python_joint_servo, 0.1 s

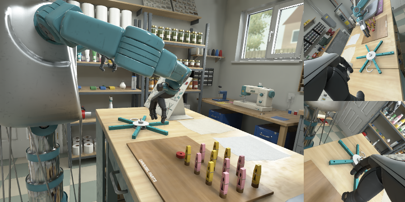R joints 45 69 -56 102 103 -63 -64, 391 -302 104, 1 -3 -100, 12 99 -3, 47, tips 15 14 124, 24 76 125, 7 77 125. L joints 68 60 -53 127 88 -72 3, 382 172 276, 0 0 -100, -49 87 0, 36, tips 15 -12 112, 15 -82 113, 6 -44 74. Torso joints 434. Base. Camera -95 -855 316, 62 76 -19, 78 -62 5
right.servo_j([0.789, 1.197, -0.976, 1.775, 1.806, -1.098, -1.114])
right.gripper.move(0.047)
right.move_thumb(0.015, 0.014, 0.124)
right.move_index(0.024, 0.076, 0.125)
right.move_middle(0.007, 0.077, 0.125)
left.servo_j([1.193, 1.052, -0.927, 2.221, 1.534, -1.264, 0.045])
left.gripper.move(0.036)
left.move_thumb(0.015, -0.012, 0.112)
left.move_index(0.015, -0.082, 0.113)
left.move_middle(0.006, -0.044, 0.074)
torso.move(0.434)
base.move(0.000, 0.000, 0.000)

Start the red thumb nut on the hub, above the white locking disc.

right.servo_j([0.766, 1.253, -0.934, 1.626, 1.947, -1.256, -1.437])
right.gripper.move(0.042)
right.move_thumb(0.015, 0.017, 0.124)
right.move_index(0.023, 0.076, 0.125)
right.move_middle(0.007, 0.076, 0.125)
left.servo_j([1.193, 1.051, -0.928, 2.220, 1.534, -1.265, 0.045])
left.move_thumb(0.014, -0.011, 0.112)
left.move_middle(0.006, -0.044, 0.075)
